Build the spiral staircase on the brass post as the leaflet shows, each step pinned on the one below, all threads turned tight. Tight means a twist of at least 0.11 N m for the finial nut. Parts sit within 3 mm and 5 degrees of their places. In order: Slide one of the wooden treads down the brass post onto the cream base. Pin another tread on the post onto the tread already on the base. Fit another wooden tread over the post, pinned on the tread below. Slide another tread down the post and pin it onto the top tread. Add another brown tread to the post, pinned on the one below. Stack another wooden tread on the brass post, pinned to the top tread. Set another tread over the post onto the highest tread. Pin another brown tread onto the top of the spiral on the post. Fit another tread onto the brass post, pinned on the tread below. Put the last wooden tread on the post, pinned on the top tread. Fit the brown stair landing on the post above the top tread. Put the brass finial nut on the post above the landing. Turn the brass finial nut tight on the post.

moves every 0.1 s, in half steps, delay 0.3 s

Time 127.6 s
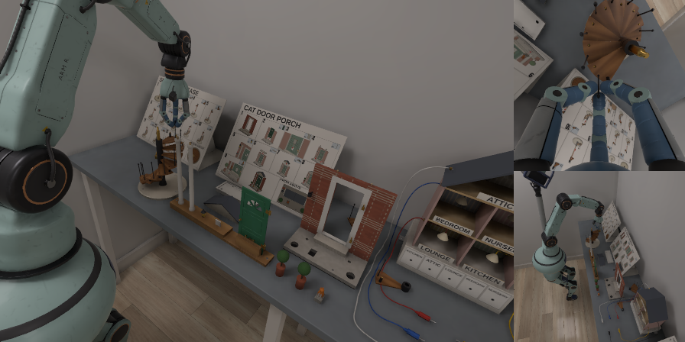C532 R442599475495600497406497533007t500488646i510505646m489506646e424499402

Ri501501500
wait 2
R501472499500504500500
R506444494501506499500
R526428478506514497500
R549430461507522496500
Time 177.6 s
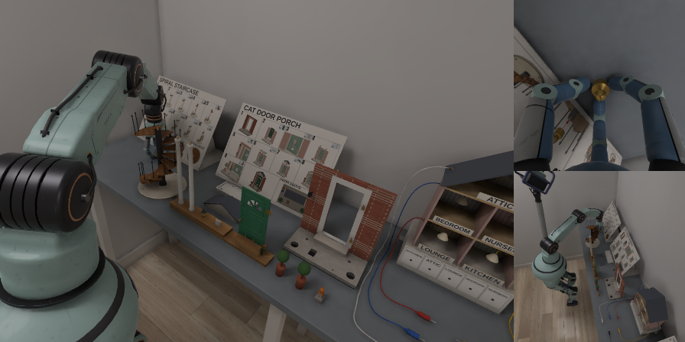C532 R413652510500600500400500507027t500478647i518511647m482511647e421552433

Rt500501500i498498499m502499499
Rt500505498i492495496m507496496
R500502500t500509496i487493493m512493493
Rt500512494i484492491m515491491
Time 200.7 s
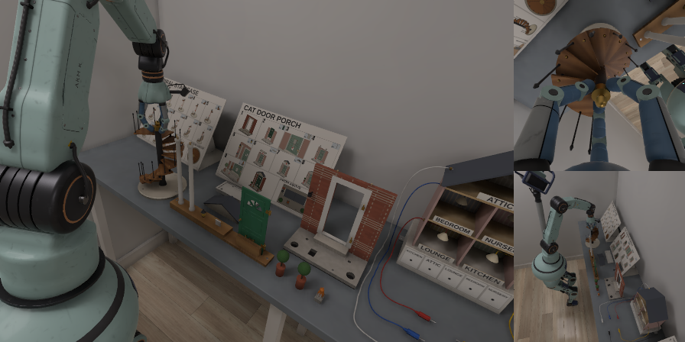C532 R432599461500600501467501406019t500484646i517509646m484509647e432494385

R497498500500604500500
R497500500501606501500i485496494m513492493
R496500502501604501500
R496498502500604500500
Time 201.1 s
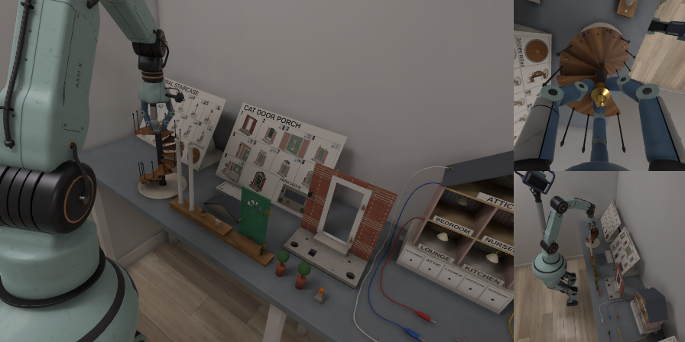C532 R432599460500600500411501455019t500484647i518508646m486509646e432494385

R496498504499606501500
R496500504501606501500
R496500504501606501500
R497500506500606500500i484497493m511493494
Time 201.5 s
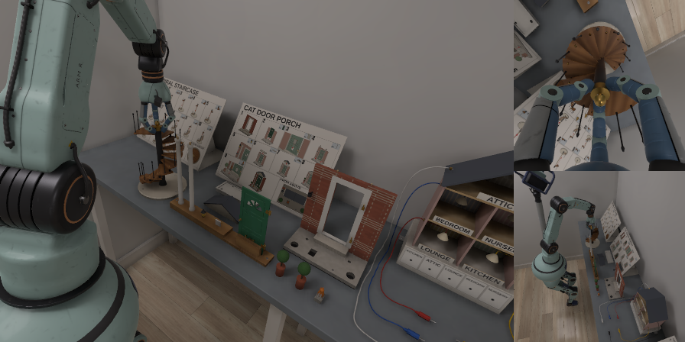C532 R432599460500600500405500530019t500483647i518508646m486508646e432494385

R497500506500606500500
R497500506501606501500
R499500507501606501500
R502500507500604500500i486498494
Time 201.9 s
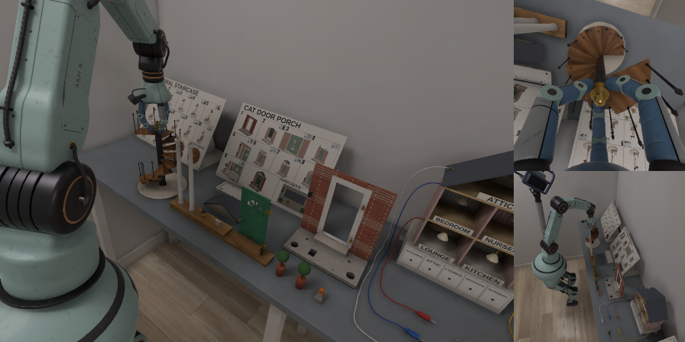C532 R432599460500600500454500589019t500482647i517507646m485507646e432494385

R502500507501604499500
R502500507503604500500
R503500506503606500500
R503500506501606501500
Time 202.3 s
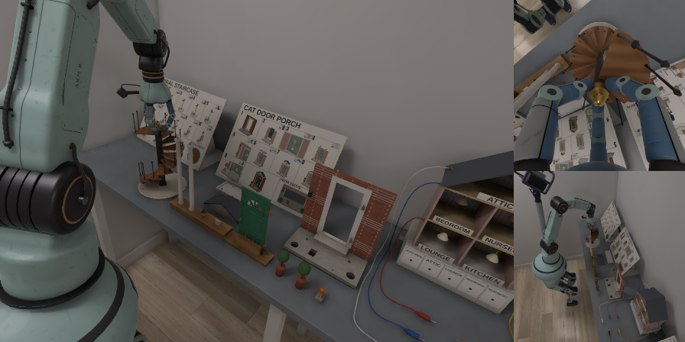C532 R432599460500600499530500596019t500482647i516508646m485507646e432494385

R503500506500604500500i488496495
R504500504501604499500
R503500503501604499500
R503500503501606499500
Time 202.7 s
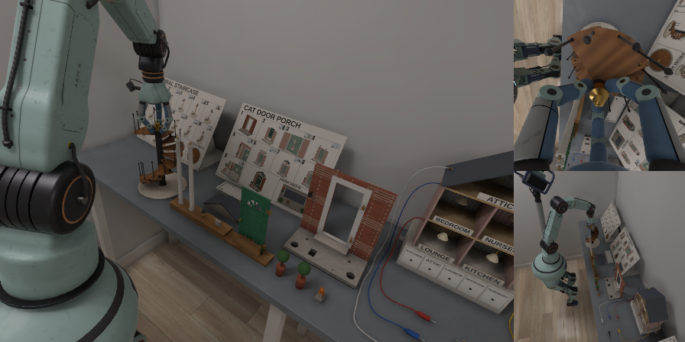C532 R432599460500600500588501547019t500482647i515509646m484506647e432494385

R503500503500604500500
R504500501500606500500
R503500500501606499500t500513494i489495495m514494493
R503500500501604499500
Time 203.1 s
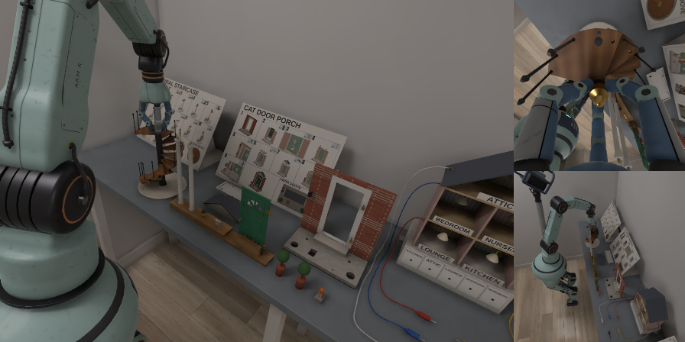C532 R432599460500600500596500471019t500483647i515509646m484507647e432494385

R501500501500606500500
R500500503500598500500
R500500503501562499500
R501500501t500512494i488494494m514492493
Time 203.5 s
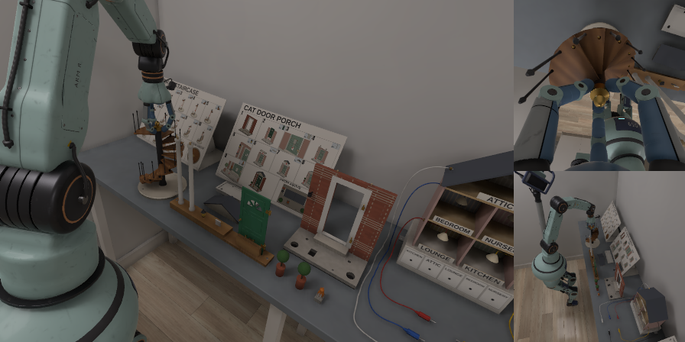C532 R432599460500600500548500412019t500483647i516509646m484508647e432494385

R501500501500504500500
hold
Rt500509496i490495495m510493495
Rt500503499i497498499m503497499
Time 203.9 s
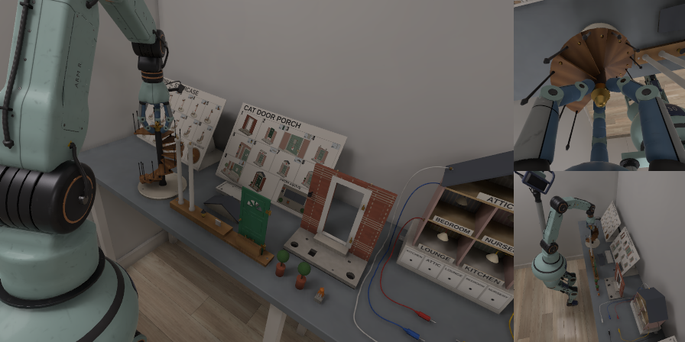C532 R432599460500600500522500402019t500484646i517509646m485509647e432494385

Rt500499500i501500500m499500500
Rt500497500i503501500m497501500
Rt500495500i504502500m496502500
Rt500493500i505503500m495503499
Rt500495500i502502500
Rm498501500
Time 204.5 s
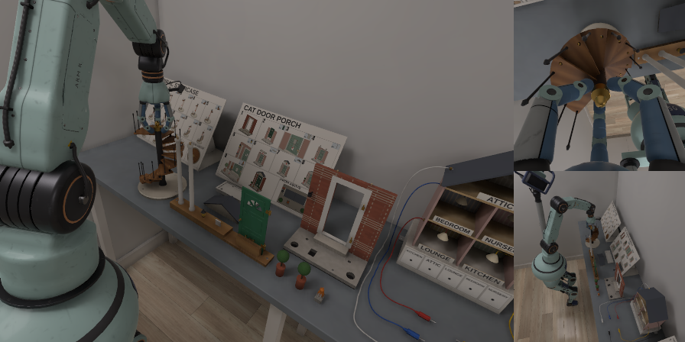C532 R432599461500600500522500402025t500481647i519510647m482511647e432494385

R500500500500494500500i499500500
R500500500500458500500m501499500
R500500500500422500500
R500500500500404500500
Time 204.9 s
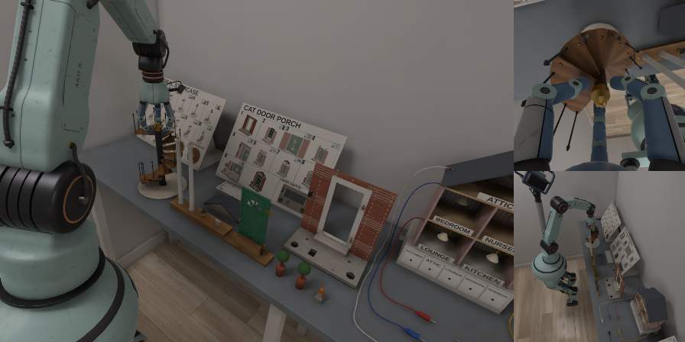C532 R432599461500600500523500403033t500476647i521512647m478513647e432494385

R500500500500400500500
R500500500500402500500
R500500500500400500500
R500500500500400500500
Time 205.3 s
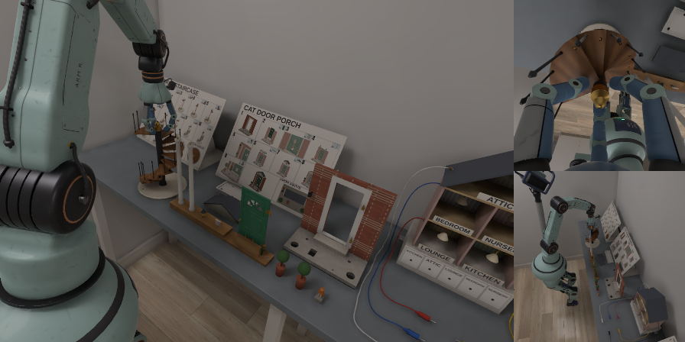C532 R432599461500600500578500437032t500476647i521512647m479512647e432494385

R500500500500402500500
R500500500500402500500
R500500500500402500500
R500500500500400500500
